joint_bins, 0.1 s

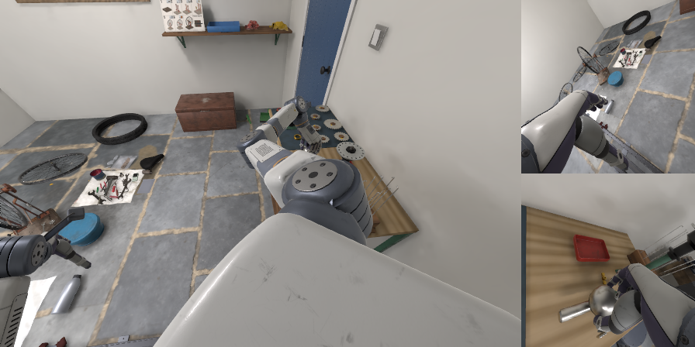R joints 57 33 92 61 -95 -94 93, 190 -745 103, 0 0 -100, -99 15 0, 37, tips 15 11 124, 15 81 126, 6 43 74, -10 41 66, -21 39 60. L joints 47 15 -49 91 17 -87 48, 622 50 144, 0 0 -100, -100 0 0, 96, tips 15 12 123, 21 -106 124, 4 -106 125, -13 -107 122, -28 -104 102. Torso joints 773. Base. Head -61 49. Camera 87 -69 662, 32 -58 -75, -88 -48 0

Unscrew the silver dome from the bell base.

123 116 127 150 141 149 84 49 128 133 127 129 123 127 128 128 127 128 128 127 128 128 128 128 128 128 128 128 128 128 255 128 128 128 128 128 128 128 128 128 128 128 128 128 128 128 128 128 128 128 128 128
